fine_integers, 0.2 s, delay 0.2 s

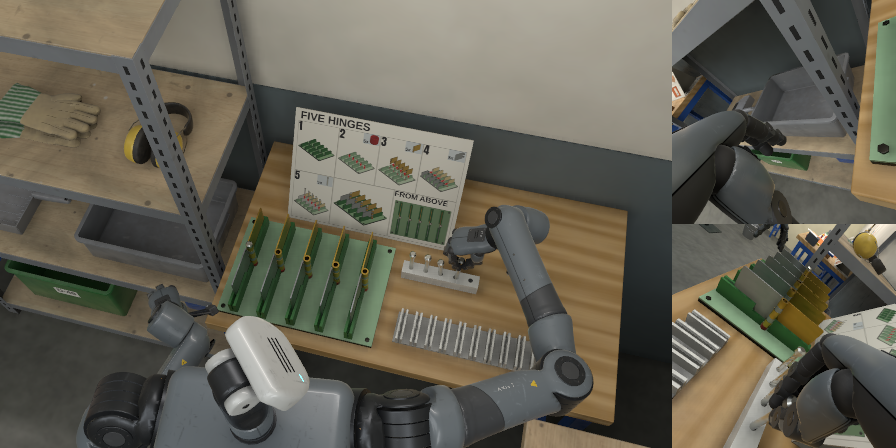R 545 -343 118, 0 0 -100, 16 99 0, 0, tips 17 38 123, 24 52 124, 6 56 125, -13 41 59. L 386 294 56, 0 0 -100, -82 -57 0, 96, tips 17 13 122, 29 -106 123, 6 -107 125, -18 -107 121. Base. Camera -193 -179 1537, 50 8 -86, 11 -99 -3
54529,-34332,11765,2509,31291,65,0,1692,3831,12306,2392,5196,12425,560,5568,12482,-1334,4090,5859,38568,29429,5603,-27813,14580,72,9600,1686,1266,12195,2906,-10598,12349,560,-10690,12459,-1799,-10702,12099,0,0,0

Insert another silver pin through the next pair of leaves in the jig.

51292,-29278,16801,2515,31316,61,0,1790,4525,12125,2411,4921,12354,560,5129,12213,-1340,4232,5649,38537,29438,5613,-27812,14580,64,9600,1686,1263,12196,2906,-10598,12349,560,-10689,12459,-1799,-10703,12099,-2,-1,-4
